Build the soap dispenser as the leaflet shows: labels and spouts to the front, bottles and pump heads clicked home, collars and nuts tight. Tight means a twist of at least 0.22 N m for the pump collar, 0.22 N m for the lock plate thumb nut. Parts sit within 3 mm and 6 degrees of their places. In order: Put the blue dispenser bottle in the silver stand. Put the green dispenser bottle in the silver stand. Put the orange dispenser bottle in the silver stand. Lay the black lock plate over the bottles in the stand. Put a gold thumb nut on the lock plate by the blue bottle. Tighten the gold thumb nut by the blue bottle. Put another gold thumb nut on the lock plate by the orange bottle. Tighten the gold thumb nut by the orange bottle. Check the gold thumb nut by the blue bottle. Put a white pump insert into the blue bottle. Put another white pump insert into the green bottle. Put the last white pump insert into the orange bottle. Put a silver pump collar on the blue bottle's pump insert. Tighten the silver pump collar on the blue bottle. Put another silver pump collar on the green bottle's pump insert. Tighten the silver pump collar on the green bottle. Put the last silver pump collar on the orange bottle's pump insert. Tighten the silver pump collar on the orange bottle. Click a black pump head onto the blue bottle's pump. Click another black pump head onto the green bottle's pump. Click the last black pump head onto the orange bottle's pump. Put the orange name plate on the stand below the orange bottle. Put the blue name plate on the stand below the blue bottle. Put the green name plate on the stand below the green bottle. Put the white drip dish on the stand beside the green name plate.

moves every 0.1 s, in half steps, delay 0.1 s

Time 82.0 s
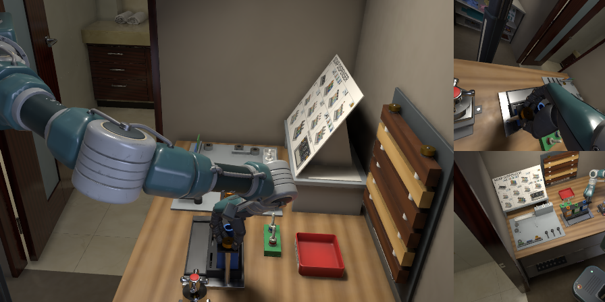C528 R505654431499600499433500574023t513528624i525566625m506566625r490540562l479540556e462572377

R496498501500494500500t501496500i500505500m500505500r500500501
R496498501499454498500t501495500i499503500r500500502l500500501
R497498503499412498500l500500502e545506562
R498500505500392500500r500500502
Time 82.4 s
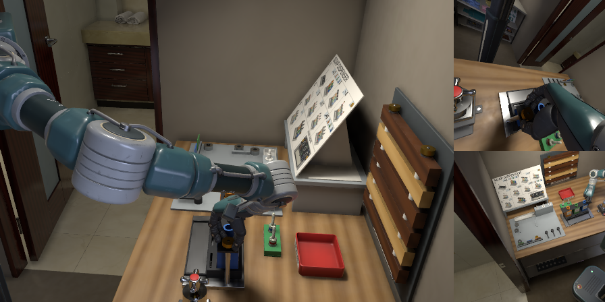C528 R505654431500600500419500559032t515523624i524571625m506570625r490540564l479540557e466573383

R500498504500386500500t500503500i500498500m500497500r500500502l500499502
R496498501498386501500t500505500i500493500m500495500e534496562
R496496500497394499500
R496496501498434501500t500503500i500496500m500495500
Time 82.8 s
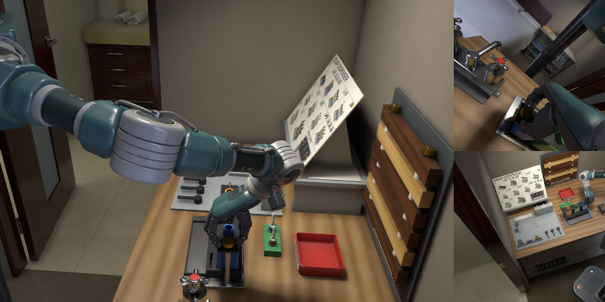C528 R505654432499600500401499490028t515525624i524568625m506568625r490540566l479539559e472573393

R498498501500476500500t500503500i500501500m500495500
R498498501500496500500i500498499m500499499
R498498501500506500500t500509498i499495499m500497498r500500498l501501498
R496500501500546500500t501515496i499492498m500494497r500500497
